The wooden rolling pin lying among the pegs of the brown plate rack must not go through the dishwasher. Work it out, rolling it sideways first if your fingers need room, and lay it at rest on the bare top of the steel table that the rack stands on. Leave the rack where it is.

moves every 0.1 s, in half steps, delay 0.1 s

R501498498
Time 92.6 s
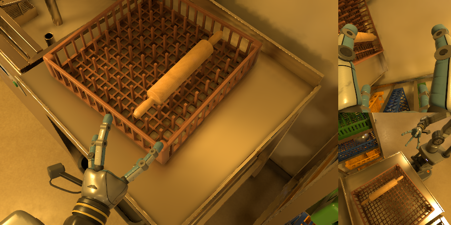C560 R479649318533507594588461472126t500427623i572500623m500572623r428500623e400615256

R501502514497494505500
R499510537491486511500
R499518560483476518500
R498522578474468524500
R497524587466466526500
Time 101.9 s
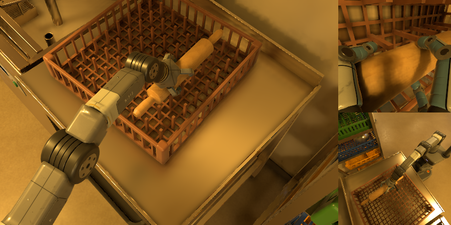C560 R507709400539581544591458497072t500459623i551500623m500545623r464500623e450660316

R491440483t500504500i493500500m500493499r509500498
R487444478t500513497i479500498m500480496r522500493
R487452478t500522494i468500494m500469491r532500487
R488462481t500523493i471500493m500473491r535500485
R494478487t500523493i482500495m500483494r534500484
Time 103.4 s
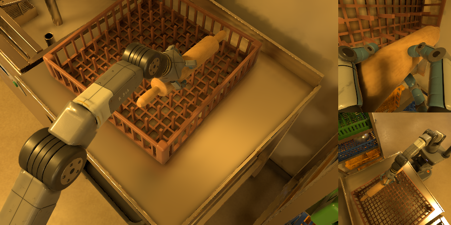C560 R512687390542576550589454495056t500460623i534500622m500530621r464500624e450640304

R572478438516502489500i484498496m497483495r533499485
R576486434516502489500i484498495m497483494r533499485
R577496432513502489500i484498495m497483494r533499485
R577504432510502492500i484498495m497483494r533498485
R575518435506500494500i484498496m496483494r534498485
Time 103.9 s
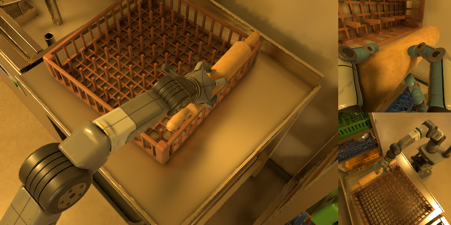C560 R533685373549564559584447487056t500460623i534500622m500529621r464500624e456636293

R571534440502500497500i484498496m496483494r534498485
R561552448i484498496m496483494r534498485
R549566457i484497496m496483494r534498485
R533574468i484497495m496483494r534498484
R519574479i484497495m496484494r534498484
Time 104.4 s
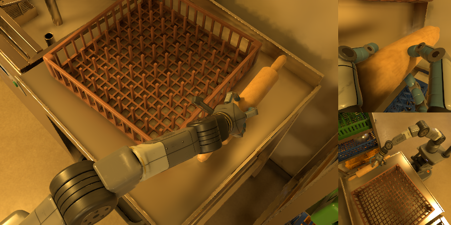C560 R550700360550563560584447487056t500460623i534500622m500529621r464500624e467645290

R509570489500502500500i484497495m495484494r534498484
R504562493i485497495m495484494r534498484
R499548495i485497495m495484494r534498484
R498538496i485497496m495484495r534498485
R497528498i485497496m495484495r534498485
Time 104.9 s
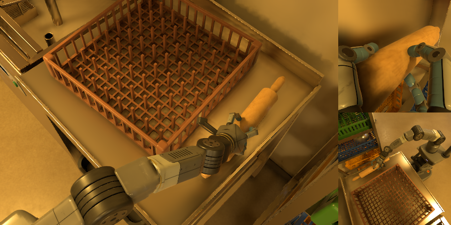C560 R552718358550563560584447486056t500460623i534500622m500529621r464500624e471652292

R498518499i485497496m495484494r534497484
R499508497i485497496m495484494r534497484
R499498497i486497496m495484494r534497484
Ri486497496m494484494r534497484
Ri486497496m494485494r534497484
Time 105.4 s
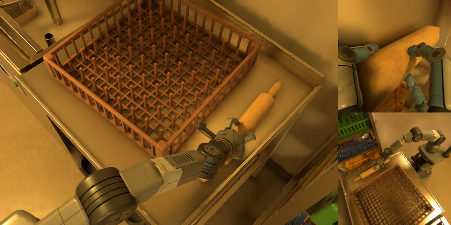C560 R552722358550563560584447486056t500460623i534500622m500529621r464500624e472654292

Ri486496496m494485494r534497484
Ri486496497m494485495r534497485
R499494502i486496496m494485495r534497484
R499492502i487496496m494485495r534497484
Ri487496496m494485495r534497484
Ri487496496m494485495r534497484
Ri487496497m493485495r534497484
Ri487496497m493485495r534497484
R498496499i487496497m493486495r534497484
R498502499i488496497m493486495r534497484
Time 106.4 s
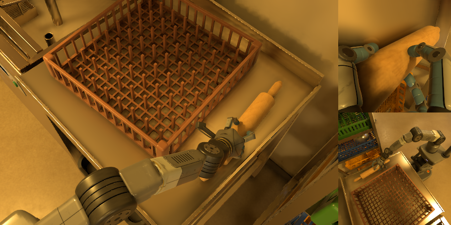C560 R552722358550563560583447486056t500460623i534500622m500529621r464500624e472654293

R499504497i488496497m493486495r534497484
R498496496i488496497m493486495r534496484
Ri488496497m493486495r534496484
R502494501i488496497m493486495r534496484
Ri488495497m492486495r534496484
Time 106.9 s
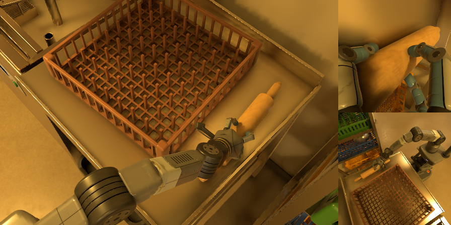C560 R551722358550563560584447486056t500460623i534500622m500530621r464500624e471654292

Ri488495497m492486496r534496484
Ri489495497m492486496r534496484
R503496502501500498500t500517496i491497498m497489497r527498490
R503488502t500506499i497499500m498496499r510499498
R503480499t500499500i501500500m500501500r499500500
R501476498t500497500i503500500m500503500r497500500
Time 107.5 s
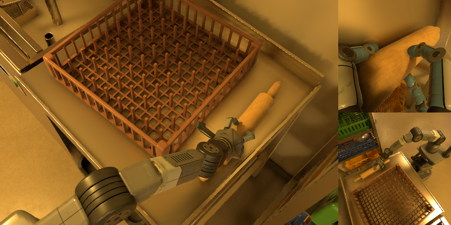C560 R551722359550563560584447487057t500459623i534500622m500530621r463500624e471654293

R499478497t500496500i506500500m500506500r496500499
Rt500488500i516500501m500519502r486500499
Rt500488500m500518502r487500498
Rt500491499m500514501
Rt500501500i505500500m500507500r498500499
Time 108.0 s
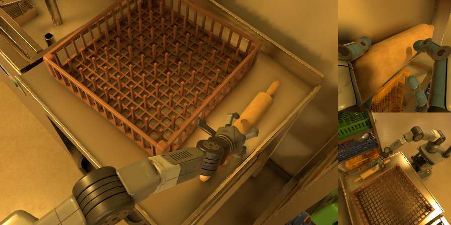C560 R552719359550562560583446486089t500444623i548500623m500547623r447500623e471653292

Rt500505500r502500500
hold
hold
R498500496m500501500
Rr502500501
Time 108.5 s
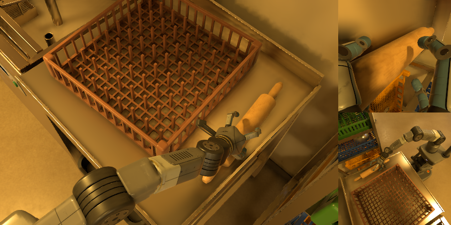C560 R552719358550562560583446486090t500448623i551500623m500551623r447500623e471653292

hold
hold
R496484495t500488500i512500500m500512500r489500500
R494468494t500481501i521500500m500520501r476500499
R492454490m500519500r477500498
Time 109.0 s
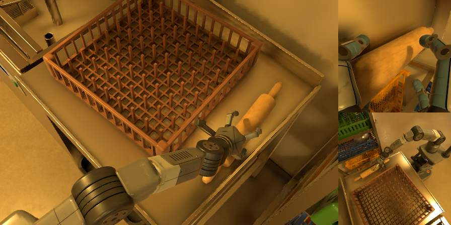C560 R551716358550562560583446486112t500437624i563500624m500562624r436500624e470650292

R488446486r490500499
R483432478500502500500t500496499r501500500
R477424472500504500500
R471422467500506500500
R469424463500506500500
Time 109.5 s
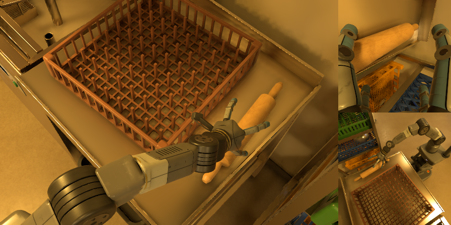C560 R546698352552562558583446484126t500427623i573500623m500573623r427500623e462636286

R469434463500506500500
R472446465
R478458471499504502500
R481470477
R489484487
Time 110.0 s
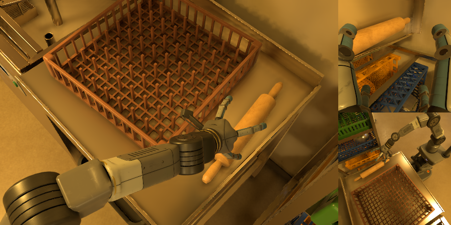C560 R539685344554563556582447480126t500427623i573500623m500573623r427500623e453625279

R497494494
hold
hold
hold
hold
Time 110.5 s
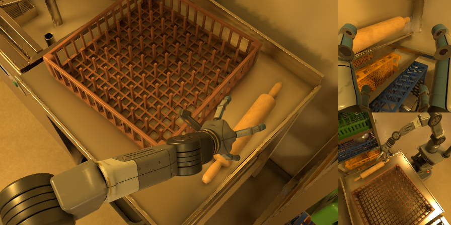C560 R538684343554563556582447480126t500427623i573500623m500573623r427500623e452625279

R499496497
hold
hold
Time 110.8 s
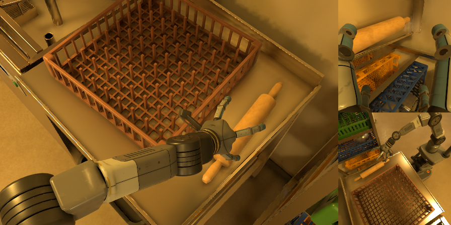C560 R538684343554563556582447481126t500427623i573500623m500573623r427500623e452625279

hold
hold
hold
hold
hold
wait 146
done
